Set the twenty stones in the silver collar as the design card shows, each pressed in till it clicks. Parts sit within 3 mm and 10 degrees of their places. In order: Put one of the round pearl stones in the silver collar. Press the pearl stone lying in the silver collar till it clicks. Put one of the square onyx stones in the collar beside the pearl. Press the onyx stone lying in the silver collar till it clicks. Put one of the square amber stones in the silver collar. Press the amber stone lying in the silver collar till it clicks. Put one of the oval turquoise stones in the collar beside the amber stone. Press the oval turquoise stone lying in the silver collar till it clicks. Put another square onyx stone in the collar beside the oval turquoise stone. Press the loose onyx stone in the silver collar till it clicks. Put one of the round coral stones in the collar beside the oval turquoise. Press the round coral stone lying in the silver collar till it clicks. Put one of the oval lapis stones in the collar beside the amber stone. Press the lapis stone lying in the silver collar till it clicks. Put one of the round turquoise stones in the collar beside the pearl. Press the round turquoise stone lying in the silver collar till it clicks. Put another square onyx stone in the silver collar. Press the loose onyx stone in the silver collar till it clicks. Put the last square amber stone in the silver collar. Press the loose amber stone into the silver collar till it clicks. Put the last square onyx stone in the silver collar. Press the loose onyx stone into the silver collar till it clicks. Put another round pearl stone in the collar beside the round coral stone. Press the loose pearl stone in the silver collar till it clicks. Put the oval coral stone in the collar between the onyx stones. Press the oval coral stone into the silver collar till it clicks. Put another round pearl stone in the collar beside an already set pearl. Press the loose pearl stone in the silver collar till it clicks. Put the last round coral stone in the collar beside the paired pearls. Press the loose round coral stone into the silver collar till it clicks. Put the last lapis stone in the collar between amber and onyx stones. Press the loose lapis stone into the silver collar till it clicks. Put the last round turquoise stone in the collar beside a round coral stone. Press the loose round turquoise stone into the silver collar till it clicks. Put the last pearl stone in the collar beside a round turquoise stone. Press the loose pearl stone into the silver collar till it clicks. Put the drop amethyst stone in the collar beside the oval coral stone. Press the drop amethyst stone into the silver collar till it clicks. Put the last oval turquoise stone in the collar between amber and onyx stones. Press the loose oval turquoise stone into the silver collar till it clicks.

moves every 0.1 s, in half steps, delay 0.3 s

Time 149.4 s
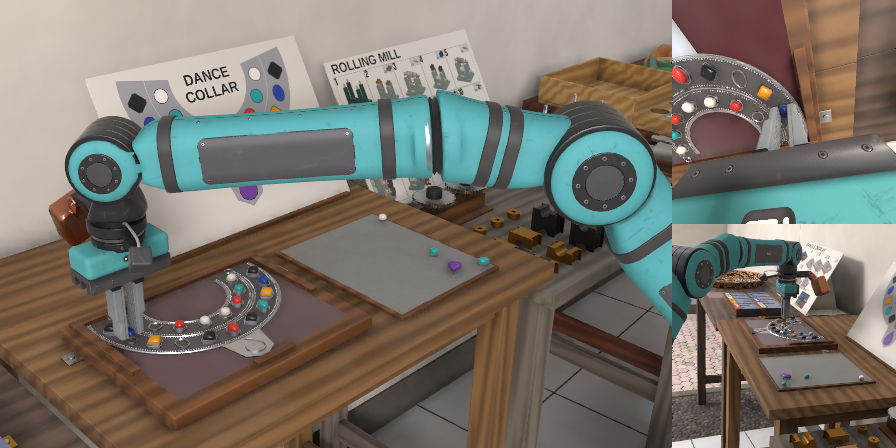C526 R434654479500600500427500431011

hold
R503500499498500499510
R502500501498500499507
R502498501
hold
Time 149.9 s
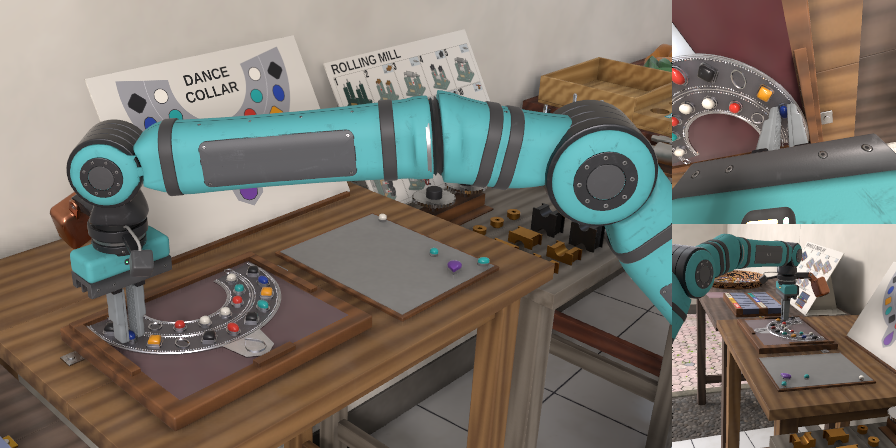C526 R434655479500600500427500431011

R503492499
R503482499
R503472499
R503472499
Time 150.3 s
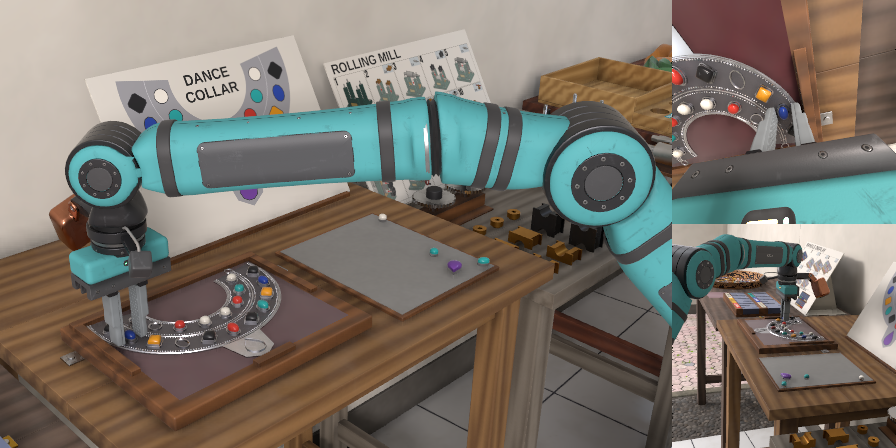C526 R434656479500600500427500431021

hold
hold
hold
R502496501500500500482
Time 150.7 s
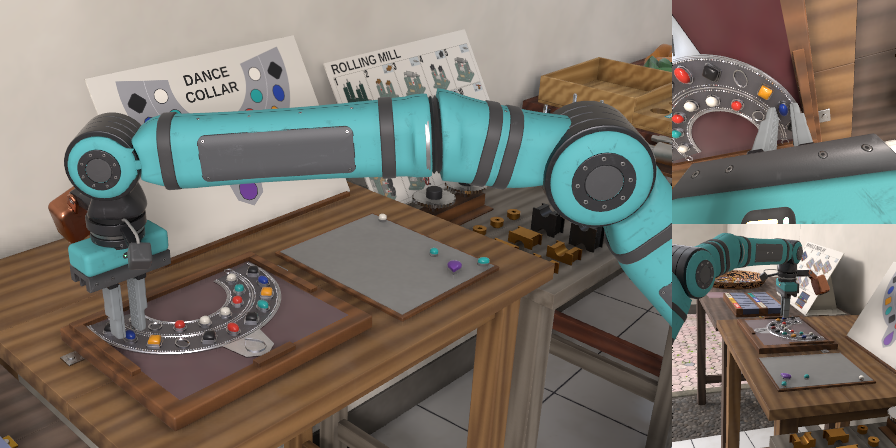C526 R434653479500600500427500431018

hold
hold
hold
hold
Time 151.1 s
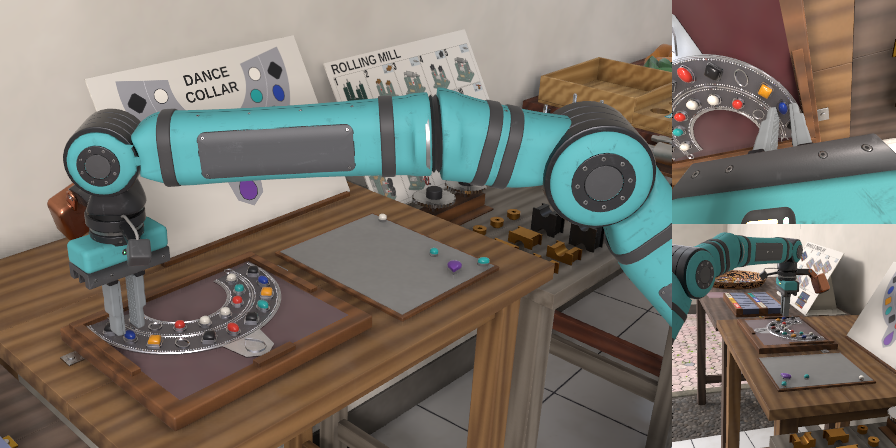C526 R434652479500600500427500431005

R504506500
R504518500
R503524499
R502522501
hold
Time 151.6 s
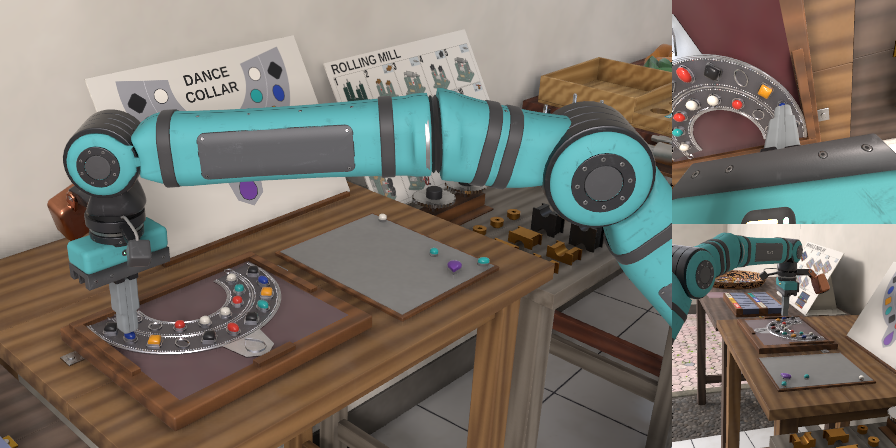C526 R434653479500600500427500431000

R500520500
hold
hold
R502496501
R505476503500500500525
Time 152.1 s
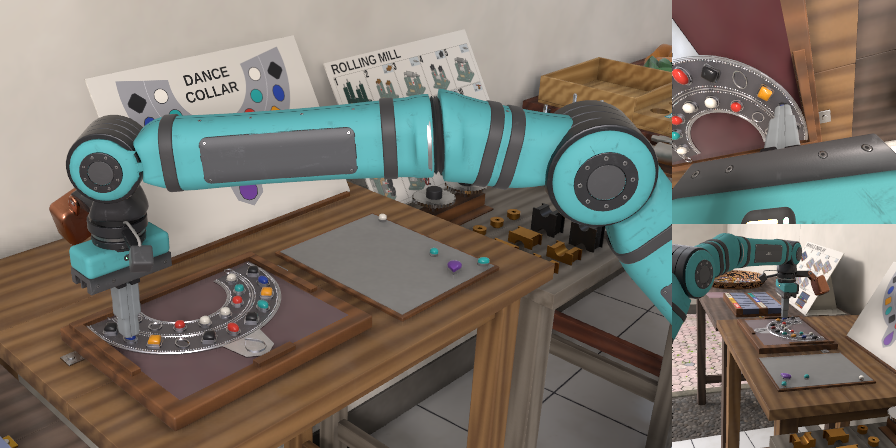C526 R434654479500600500427500431000

R522464515
R548456529
R581460551
R605470567
R618478576
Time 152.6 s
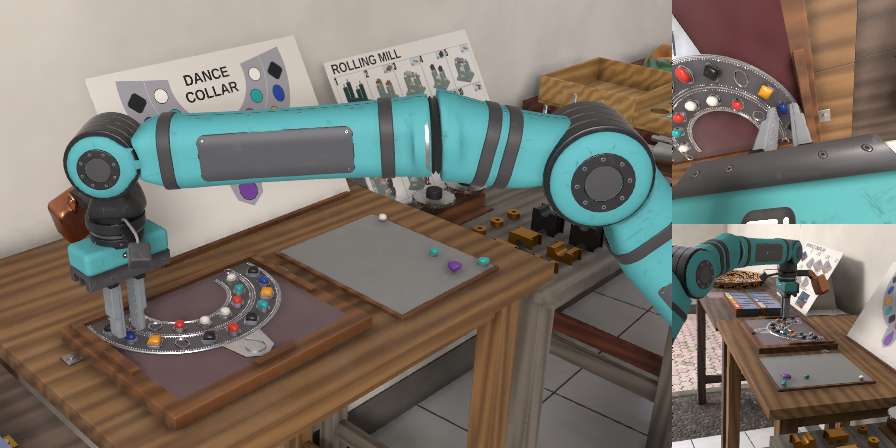C526 R434652479500600500427500431025

R624482582
R625486580
R626488581
R625492580
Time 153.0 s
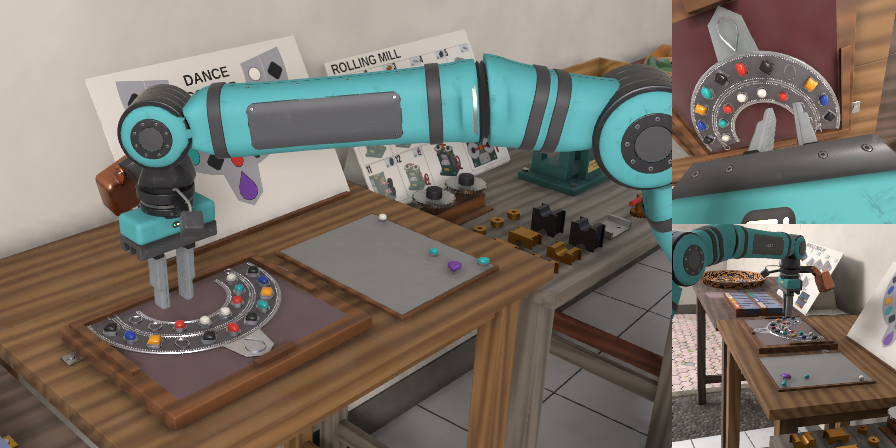C526 R450647490500600500427500431025

R626494581
R626498581
R626498581
R624500582
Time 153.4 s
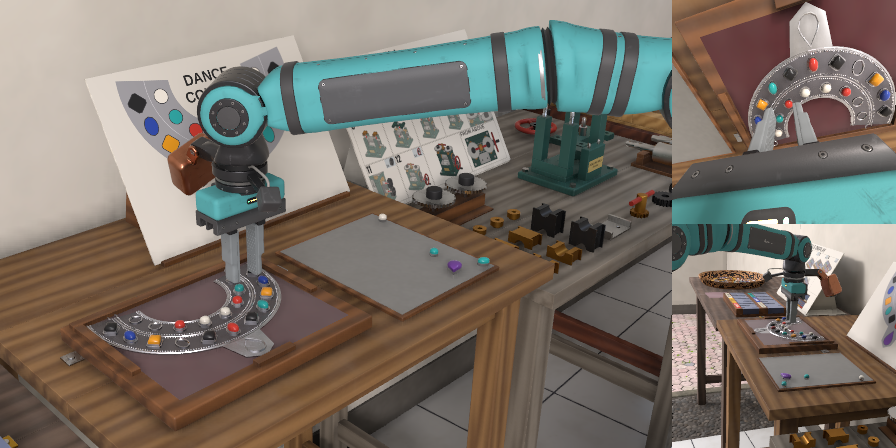C526 R471645503500600500427499431025

R624502582
R624506582
R626508581
R625512580
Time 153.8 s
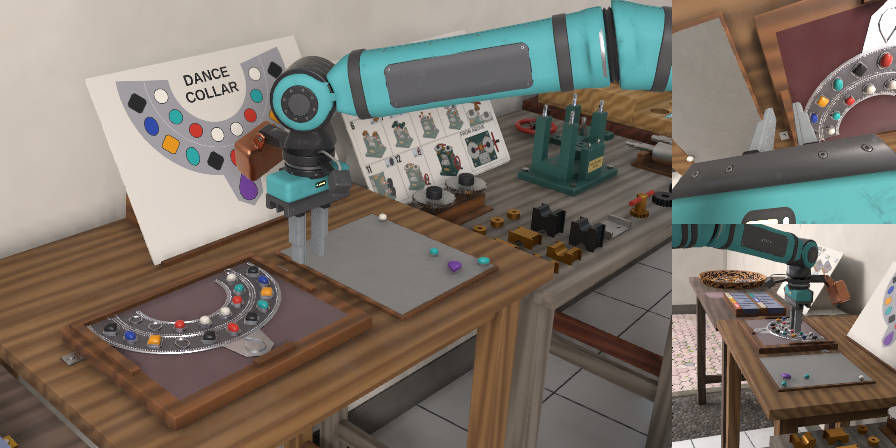C526 R492646517500600500427499431025

R623514579
R619520577
R612526571
R591528559
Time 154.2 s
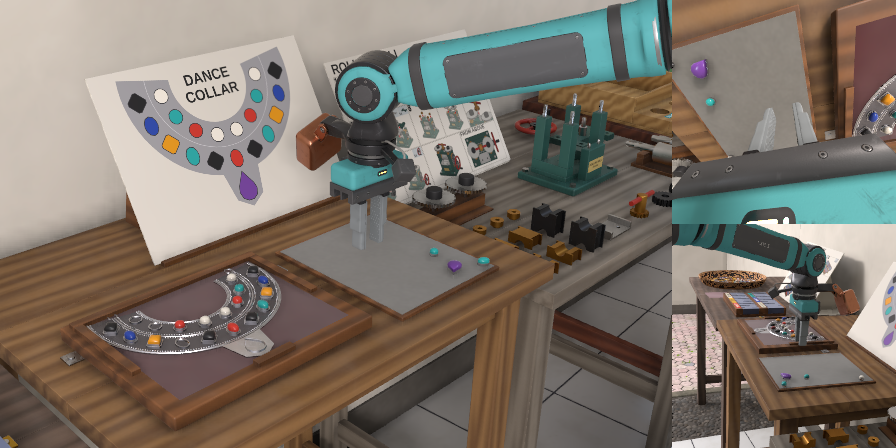C526 R513647531499600500427499431025

R568528543
R539518524
R519510511
hold
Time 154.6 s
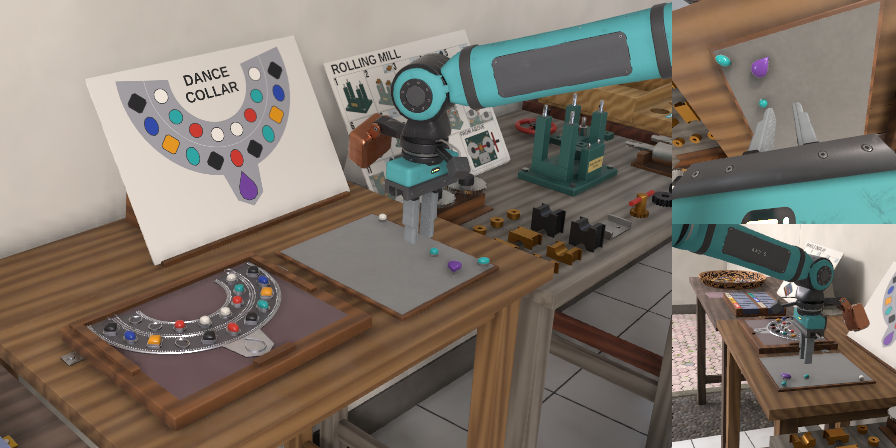C526 R532652543499600499427499431025

R503498499
hold
hold
R501512498
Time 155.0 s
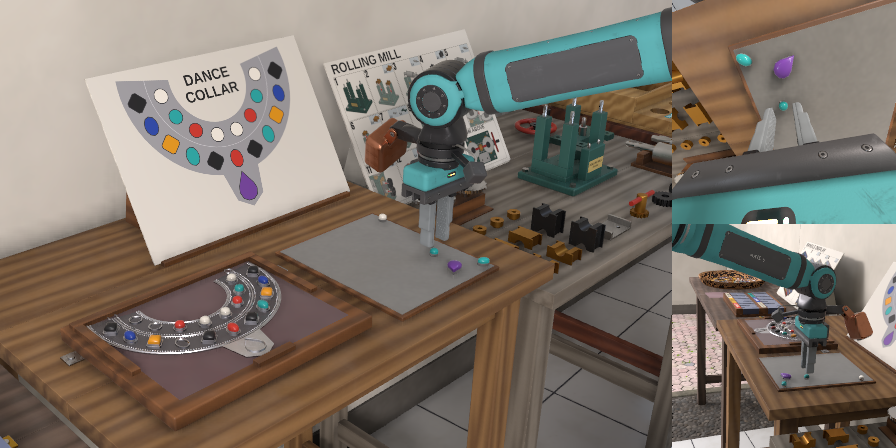C526 R536654547500600500427500431025

R501526498
R502528501
R502520501
R502510501
R501504498
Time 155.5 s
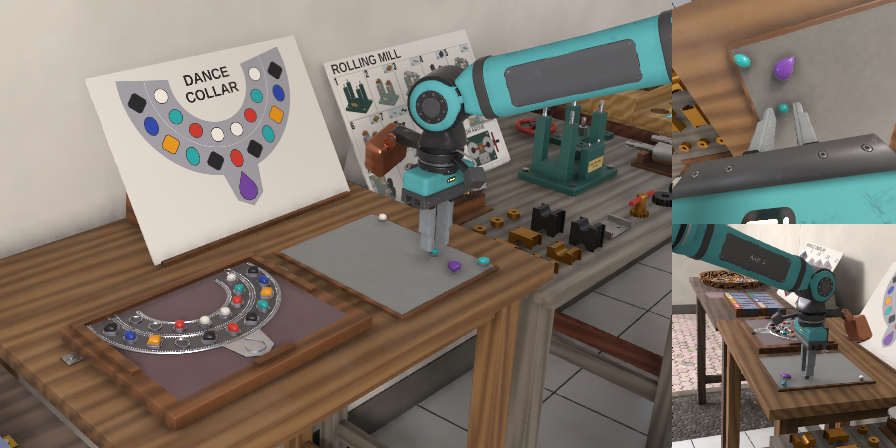C526 R536657547500600500427500431025

hold
hold
R501498498500500500475
hold
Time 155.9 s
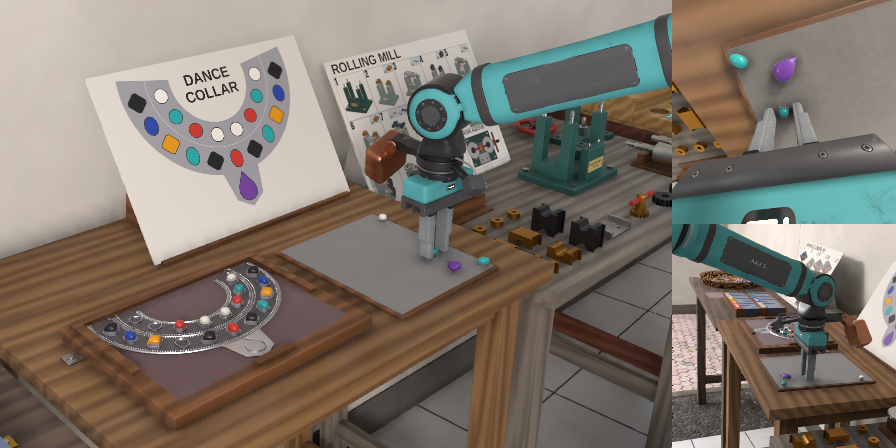C526 R536659547500600500427500431025

hold
hold
R503486499
R503468499
R503460499
